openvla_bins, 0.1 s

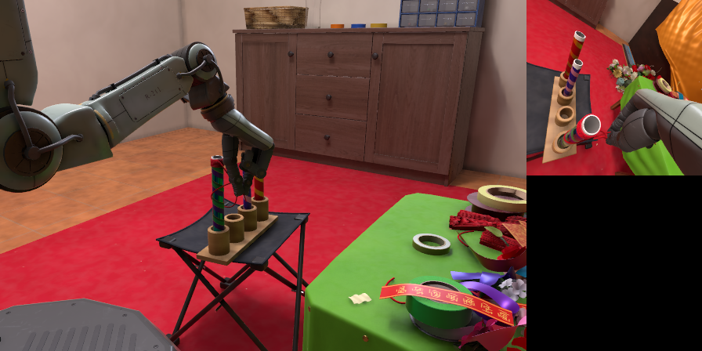R -42 24 881, -9 98 20, 91 -1 42, 0, tips 20 50 149, 23 63 151, 8 54 76, -13 51 67. Camera 765, 0 -95 -31

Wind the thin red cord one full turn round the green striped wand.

132 129 142 124 133 129 0 128 128 128 128 128 128 128 128 128 128 128 128
